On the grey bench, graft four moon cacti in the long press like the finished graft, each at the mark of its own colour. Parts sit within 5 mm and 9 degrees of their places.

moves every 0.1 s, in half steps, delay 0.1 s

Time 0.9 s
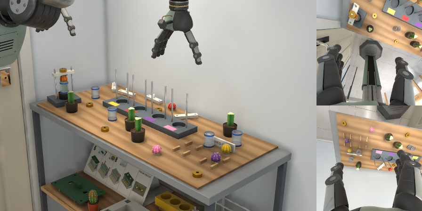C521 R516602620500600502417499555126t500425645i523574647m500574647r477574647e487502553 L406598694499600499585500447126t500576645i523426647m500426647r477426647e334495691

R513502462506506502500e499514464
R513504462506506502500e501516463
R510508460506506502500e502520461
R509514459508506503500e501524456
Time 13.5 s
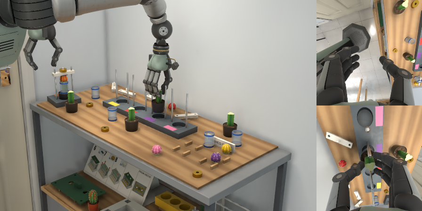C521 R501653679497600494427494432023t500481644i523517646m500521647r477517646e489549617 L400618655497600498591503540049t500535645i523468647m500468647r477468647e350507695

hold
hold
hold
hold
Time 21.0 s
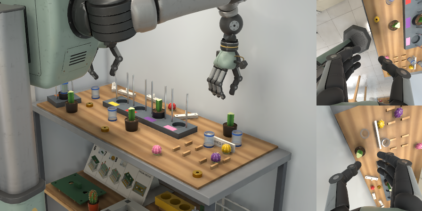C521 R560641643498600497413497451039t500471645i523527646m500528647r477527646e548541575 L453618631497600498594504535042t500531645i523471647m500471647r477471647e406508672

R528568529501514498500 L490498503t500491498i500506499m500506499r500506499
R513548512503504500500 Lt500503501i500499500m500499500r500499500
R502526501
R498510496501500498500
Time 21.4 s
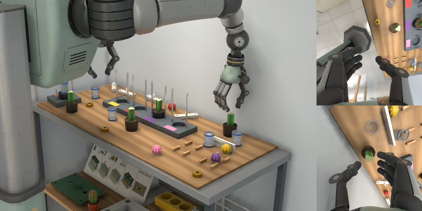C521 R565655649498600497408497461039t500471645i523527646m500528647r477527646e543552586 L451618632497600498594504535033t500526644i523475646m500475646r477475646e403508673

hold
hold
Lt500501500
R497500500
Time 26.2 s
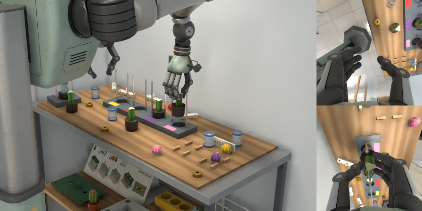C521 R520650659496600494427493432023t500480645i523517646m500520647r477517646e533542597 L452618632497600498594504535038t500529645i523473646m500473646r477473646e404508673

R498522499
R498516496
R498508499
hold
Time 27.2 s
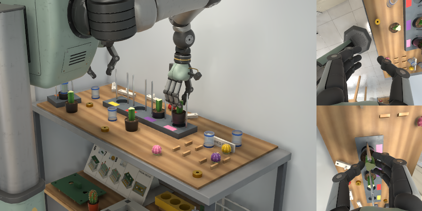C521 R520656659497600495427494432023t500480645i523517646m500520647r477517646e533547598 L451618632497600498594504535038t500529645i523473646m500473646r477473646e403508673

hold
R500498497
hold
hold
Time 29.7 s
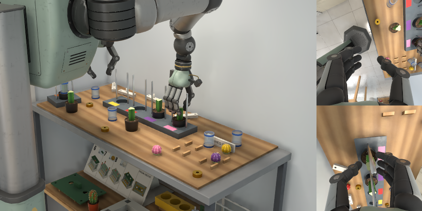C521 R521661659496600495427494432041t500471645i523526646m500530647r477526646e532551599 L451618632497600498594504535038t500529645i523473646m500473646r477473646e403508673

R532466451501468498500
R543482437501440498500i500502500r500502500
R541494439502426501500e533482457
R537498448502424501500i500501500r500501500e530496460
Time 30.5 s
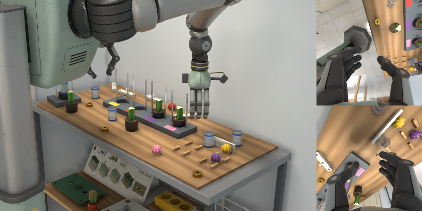C521 R536656638502600495507495400049t500466645i523532647m500533647r477532647e545543581 L451618632497600498594504534038t500529645i523473646m500473646r477473646e404508673

R538522443500448500500e530524447
R536532449500472500500e524532455
R520534470
R504526491
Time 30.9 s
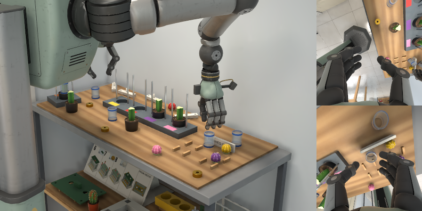C521 R544662626502600496539495408049t500466645i523532647m500533647r477532647e551546570 L451618632497600498594504534038t500529645i523473646m500473646r477473646e403508673

R497512500
hold
hold
hold
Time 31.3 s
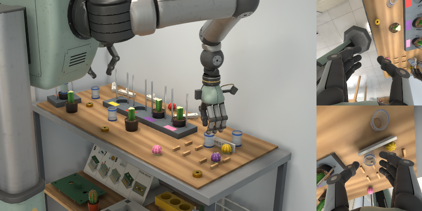C521 R544664626502600496539495408049t500466645i523532647m500533647r477532647e552549569 L451618632497600498594504535038t500529645i523473646m500473646r477473646e403508673

hold
hold
R497496500
R496496502
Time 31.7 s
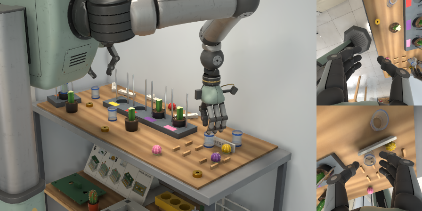C521 R544664626502600496539495408049t500466645i523532647m500533647r477532647e552549569 L452618632497600498594504534038t500529645i523473646m500473646r477473646e403508673

hold
hold
hold
R495510496500498500500
R493522492
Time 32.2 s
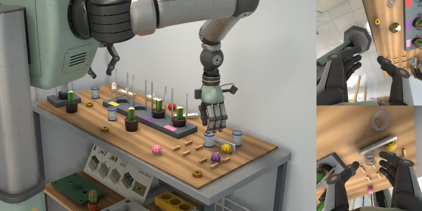C521 R544664627503600496539495408049t500466645i523532647m500533647r477532647e552549570 L451618632497600498594504534038t500529645i523473646m500473646r477473646e403508673

R495532494
R497534498
R498522499
hold
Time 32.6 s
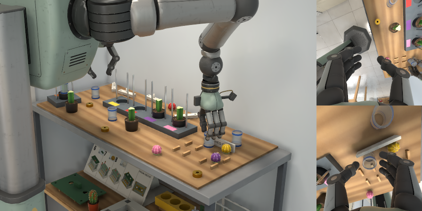C521 R544670626502600496540495408049t500466645i523532647m500533647r477532647e551552571 L451618632497600498594504534038t500529645i523473646m500473646r477473646e403508673

hold
hold
Rt500504500i500496500m500496500r500496500
Rt500507500i500493500m500492500r500493500
Rt500510500m500494500
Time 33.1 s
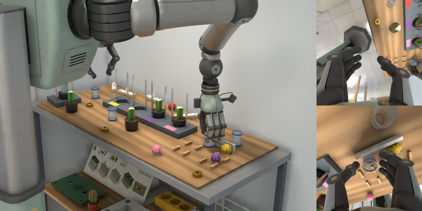C521 R544672626502600496540495408046t500467645i523531647m500531647r477531647e551553571 L451618632497600498594504534038t500529645i523473646m500473646r477473646e403508673

Rt500505500i500495500m500494500r500495500
Rt500505500i500495500m500495500r500495500
Rt500503499i500498499m500497499r500498499
Rt500506498i500497499m500496499r500497499
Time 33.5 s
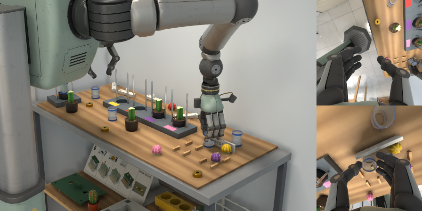C521 R544672626502600496539495408033t500474645i523524647m500525647r477524647e551553571 L451618632497600498594504535038t500529645i523473646m500473646r477473646e403508673

hold
Rm500495499
hold
hold
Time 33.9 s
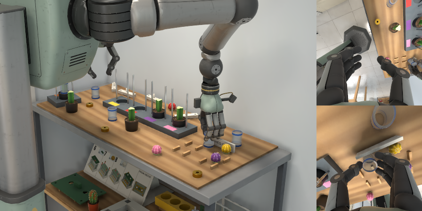C521 R544672626502600496539495408031t500476644i523522646m500525647r477522646e551553571 L451618632497600498594504534038t500529645i523473646m500473646r477473646e403508673

R494472501
R488442503500502500500
R465420516500518500500
R442412527500536500500
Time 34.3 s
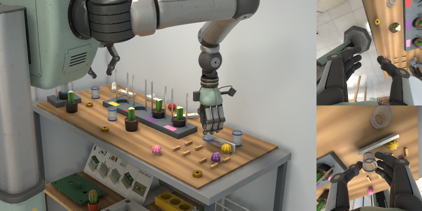C521 R542664627502600496537496407031t500476644i523522646m500525647r477522646e552550570 L452618632497600498594504535038t500529645i523473646m500473646r477473646e403508673

R428418536498554499500
R421430538497566500500e477476543
R420438540497572500500
R424446541497574500500e470478550
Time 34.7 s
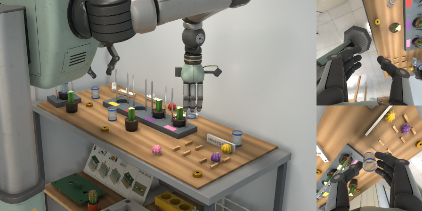C521 R527647635501600496496496400031t500476644i523522646m500525647r477522646e549543574 L451618632497600498594504535038t500529645i523473646m500473646r477473646e403508673

R425450546498574499500e465474553
R435454556500572500500e457470557
R473480572500568500500e453480559
R516508582500560500500
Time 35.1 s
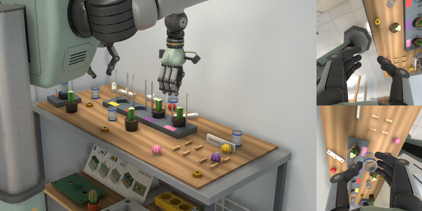C521 R513637646499600496444496417031t500476644i523522646m500525647r477522646e541537585 L451618632497600498594504534038t500529645i523473646m500473646r477473646e404508673

R535528567500536500500
R536538542500514500500
R524534518
R507522500
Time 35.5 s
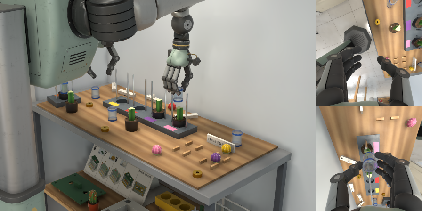C521 R520644660498600495427495432031t500476644i523522646m500525647r477522646e534541595 L451619632497600498594504535038t500529645i523473646m500473646r477473646e403508673

R496512495
R497502498
R498498499
hold
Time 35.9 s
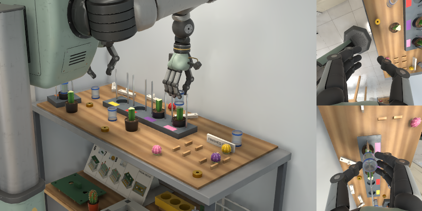C521 R520646659498600496427496432031t500476644i523522646m500525647r477522646e534543596 L451618632497600498594504534038t500529645i523473646m500473646r477473646e403508673

hold
R501502498497500500500
R502508497494500501500
R502522497
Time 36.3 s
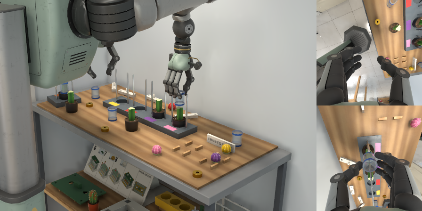C521 R520647659498600494427495432031t500476644i523522646m500525647r477522646e534543596 L451618632497600498594504535038t500529645i523473646m500473646r477473646e403508673

R500534497
R498540499
R498540499
R500538497
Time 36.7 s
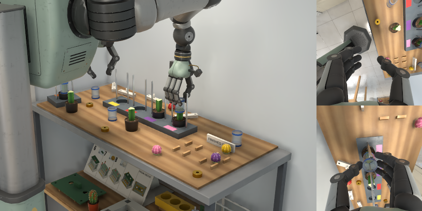C521 R521655659498600493427493432031t500476644i523522646m500525647r477522646e532548598 L451618632497600498594504535038t500529645i523473646m500473646r477473646e403508673

R500534497
R498520499
hold
hold
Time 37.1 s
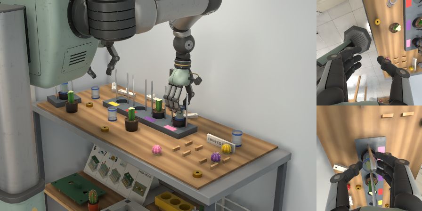C521 R521661659498600493427494432031t500476644i523522646m500525647r477522646e531552599 L451618632497600498594504534038t500529645i523473646m500473646r477473646e403508673

R498498496
Rt500502500m500495499
Rt500501500m500498500
Rt500499500m500501500
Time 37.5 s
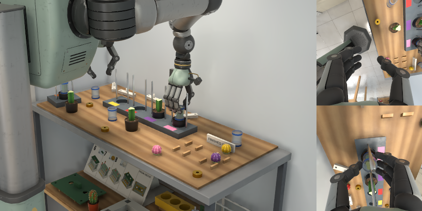C521 R521661659498600493427494432032t500476644i523522646m500525647r477522646e532552599 L451618632497600498594504534038t500529645i523473646m500473646r477473646e403508673

Ri500501500r500501500
Rt500499500i500502500m500501500r500502500
Rt500499500m500501500
Rt500497500i500504500m500503500r500504500
R498496499t500493500i500507500m500506499r500507500
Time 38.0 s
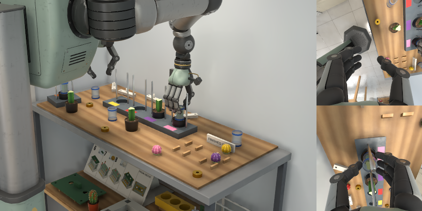C521 R521661659498600493427494432035t500474645i523523646m500527647r477523646e532552599 L451618632497600498594504534038t500529645i523473646m500473646r477473646e403508673

R498490499t500493500i500508500r500508500
R500466497t500494500
R502440494i500504501r500504501
R514412488
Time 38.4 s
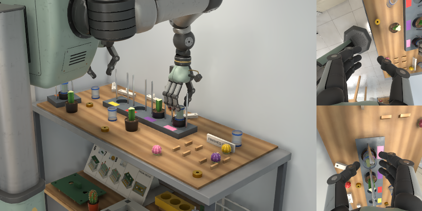C521 R521656659498600493427494432047t500468645i523531646m500532646r477531646e532551599 L451618632497600498594504534038t500529645i523473646m500473646r477473646e403508673

R531402476e518436469
R561422459
R585458441501500498500
R598498434503500500500
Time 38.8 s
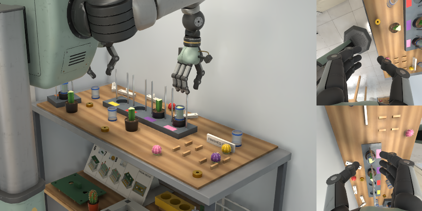C521 R531639653498600494427494432048t500467645i523533647m500533646r477533647e538538591 L451618632497600498594504534038t500529645i523473646m500473646r477473646e403508673

R601524433503500500500
R599540435503500500500
R593546437
R587556441501500498500
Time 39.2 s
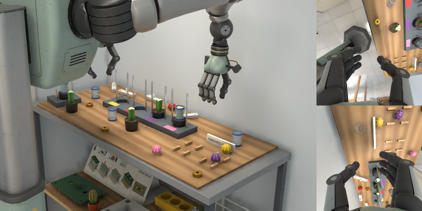C521 R553644638498600496427495432048t500466645i523533647m500533646r477533647e548540576 L452618632497600498594504535038t500529645i523473646m500473646r477473646e403508673

R581564446502500497500
R557566461
R532564477
R512548491
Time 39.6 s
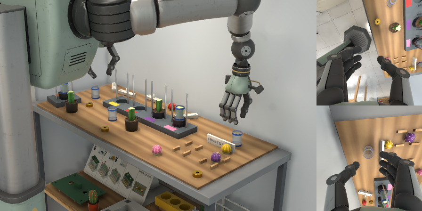C521 R568659628499600496427497432048t500466645i523533647m500533646r477533647e552548568 L452618632497600498594504535038t500529645i523473646m500473646r477473646e403508673

R498526499
R494508501
hold
R497498498
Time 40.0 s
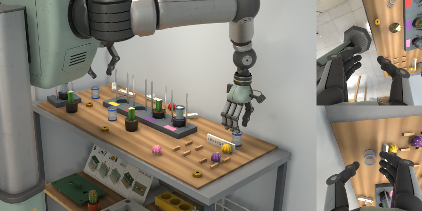C521 R569664628499600496427497432048t500466645i523533647m500533646r477533647e552552569 L451618632497600498594504535038t500529645i523473646m500473646r477473646e403508673

hold
R496500499
R493510500
R491520498
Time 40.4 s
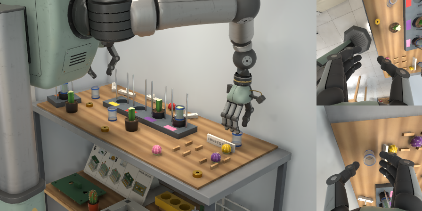C521 R569665628499600497427497432048t500466645i523533647m500533646r477533647e552552569 L452618632497600498594504534038t500529645i523473646m500473646r477473646e403508673

R492530497
R496532499
R497522498
hold
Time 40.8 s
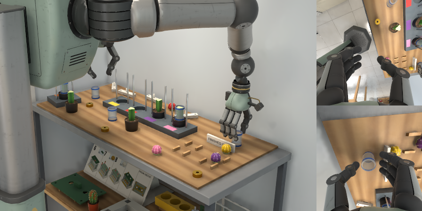C521 R568671627499600496427497432048t500466645i523533647m500533646r477533647e551556570 L452618632497600498594504535038t500529645i523473646m500473646r477473646e403508673

hold
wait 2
R497498500t500501500i500498500m500499500r500498500
Rt500505500i500494500m500495500r500494500
Rt500508500i500491500m500492500r500491500
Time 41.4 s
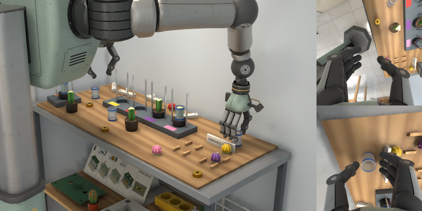C521 R568672627499600497427497432048t500467645i523532647m500533646r477533647e551557570 L451618632497600498594504534038t500529645i523473646m500473646r477473646e403508673

Ri500495500m500490501r500495500
Ri500494500m500495500r500494500
Rt500504500i500496500m500496500r500496500
Rt500502499i500498499m500499499r500498499
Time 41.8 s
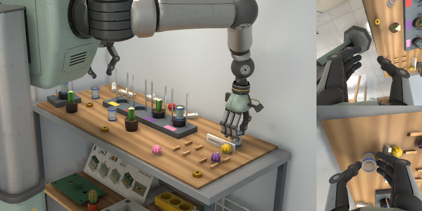C521 R568672628499600497427497432033t500473645i523525647m500524647r477525647e551557570 L452618632497600498594504535038t500529645i523473646m500473646r477473646e403508673

Rt500504499i500499499m500497499r500499499
hold
Rt500504499i500498500m500495499r500498500
hold
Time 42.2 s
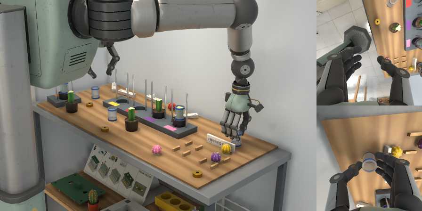C521 R568672628499600497427497432032t500475644i523522646m500524647r477522646e551557570 L452618632497600498594504534038t500529645i523473646m500473646r477473646e403508673

hold
R498466499t500504499
R498432499
R496400499
R490382500
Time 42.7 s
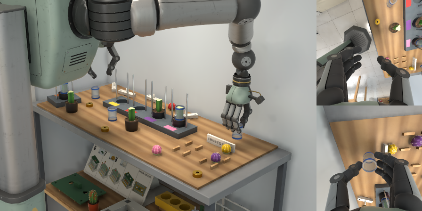C521 R568663628499600497427497432032t500475644i523521646m500524647r477521646e552553568 L452618632497600498594504535038t500529645i523473646m500473646r477473646e403508673

R472380517
R448396536
R421428558
R403456572
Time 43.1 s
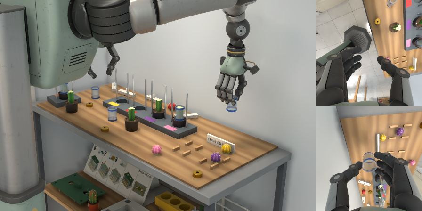C521 R561639633499600497427498432032t500475644i523521646m500524647r477521646e552540566 L452618631497600498594504534038t500529645i523473646m500473646r477473646e403508673

R395468579499500502500
R395470576e451478581
R396472574e442472584
R397470573e437478580
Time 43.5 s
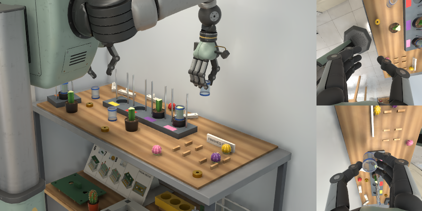C521 R539632650499600497427497432032t500475644i523521646m500524647r477521646e544536581 L452618632497600498594504535038t500529645i523473646m500473646r477473646e403508673

R396470574e433490579
R397468577e420482580
R397472577e411484578
R400482572e410500573
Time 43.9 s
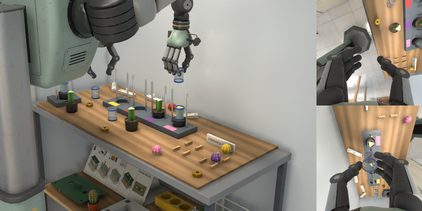C521 R517626668499600497427497432032t500475644i523521646m500524647r477521646e529531597 L451618632497600498594504534038t500529645i523473646m500473646r477473646e404508673

R419526557
R447572537
R475590516
R495582504502500501500
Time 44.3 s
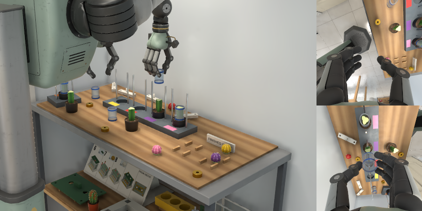C521 R501635679499600497427497432032t500475644i523521646m500524647r477521646e514536611 L451618632497600498594504534038t500529645i523473646m500473646r477473646e403508673

R502558497
R501532496
R499512494
hold
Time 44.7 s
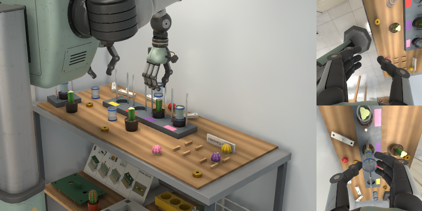C521 R501646679498600497427497432032t500475644i523521646m500524647r477521646e512545613 L451618632497600498594504535038t500529645i523473646m500473646r477473646e403508673

hold
hold
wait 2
R501498496
hold
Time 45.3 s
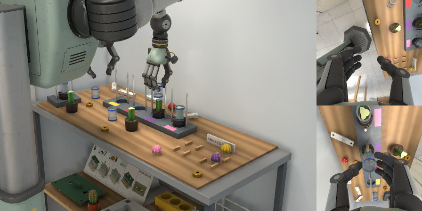C521 R501646679499600497427497432032t500475644i523521646m500524647r477521646e513545613 L451618632497600498594504534038t500529645i523473646m500473646r477473646e403508673

R501498496
hold
hold
hold
R500502497496500499500
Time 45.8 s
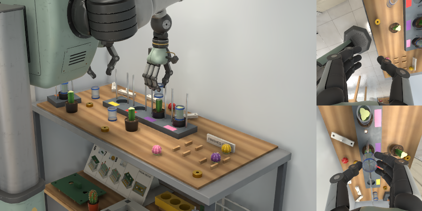C521 R501646679499600497427497432032t500475644i523521646m500524647r477521646e513545612 L451618632497600498594504534038t500529645i523473646m500473646r477473646e403508673

R498508499492500497500
R498522499
R498534499498500499500
R501540496
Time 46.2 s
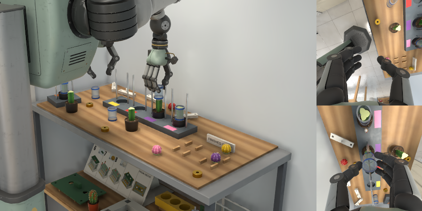C521 R501649679500600494427496432032t500475644i523521646m500524647r477521646e509547615 L451618632497600498594504534038t500529645i523473646m500473646r477473646e403508673

R500538497
R500538497
R500534497
R499522494
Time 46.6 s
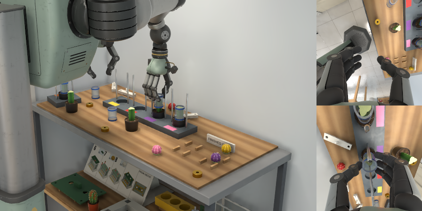C521 R502658680500600493427495432032t500475644i523521646m500524647r477521646e507554616 L451618632497600498594504535038t500529645i523473646m500473646r477473646e403508673

hold
hold
hold
Rt500503500m500496499
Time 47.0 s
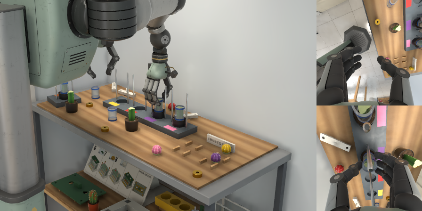C521 R502661679500600493427496432032t500475644i523521646m500524647r477521646e507556616 L451618632497600498594504534038t500529645i523473646m500473646r477473646e403508673

Rt500501500m500499500
Rt500499500m500501500
R500498497i500501500r500501500
Rt500499500i500502500m500501500r500502500
